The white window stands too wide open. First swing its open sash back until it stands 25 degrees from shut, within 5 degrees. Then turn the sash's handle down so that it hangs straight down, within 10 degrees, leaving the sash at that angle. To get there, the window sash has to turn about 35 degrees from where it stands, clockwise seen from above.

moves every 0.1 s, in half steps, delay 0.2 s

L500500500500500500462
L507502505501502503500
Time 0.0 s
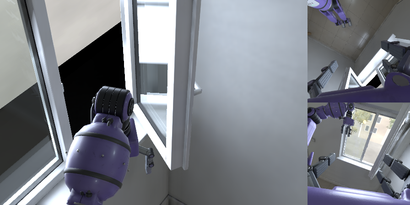C543 R605715405409507540540494592128e704783376 L481718418500600500402500481128e468697346

L518508514504504506500e498504512
L536516529508508514500e499506525
L555524545509514521500e511500532
L570528557511518526500
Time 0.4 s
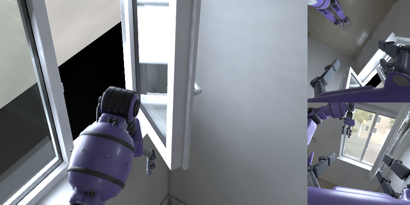C543 R605715405409507540540494591128e704783376 L485720422494600503401495485100e468698348

L574532563514520529500
L574532563514520529500
L572530564515518527500e555478534
L568530567515518527500e562478535
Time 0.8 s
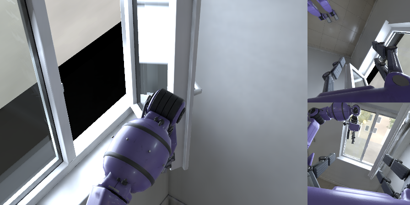C543 R605715405409507540540494591128e704783376 L501726435474596514403474497090e476694357

L570530570515520527500e559486542
L570528570515520527500e551500556
L567530571514520529500
L565530575516520530500
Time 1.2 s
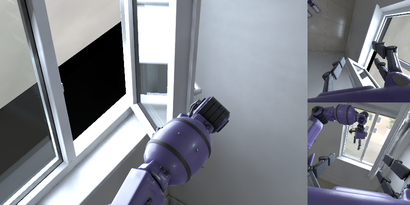C543 R605715405409507540540494591128e704783376 L516732450458586529411454507090e489691367

L565524577517520528500
L562526578515520527500
L560526579515520527500e575510544
L556524582516520530500e576514542
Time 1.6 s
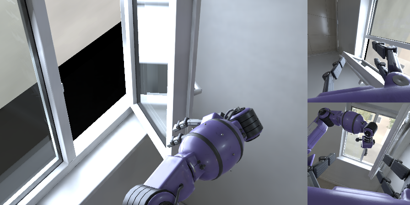C543 R605715405409507540540494591128e704783376 L530739467446571545425435513090e505693379

L556522584516520530500e573518543
L553522585517520528500e574526541
L550522588517522528500
L544522592514522529500
